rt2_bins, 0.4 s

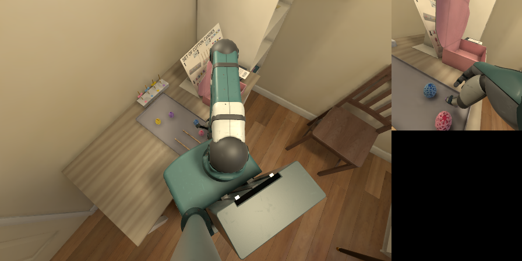R 347 -130 62, 41 22 -88, 47 -88 0, 16, tips 15 25 125, 15 69 126, 7 44 74. Base. Head -30 66. Camera -8 143 943, 36 -20 -91, -49 -87 0

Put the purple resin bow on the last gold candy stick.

0 113 121 125 125 135 124 212 128 128 128 128 128 128 128 128 128 128 128 128 128 128
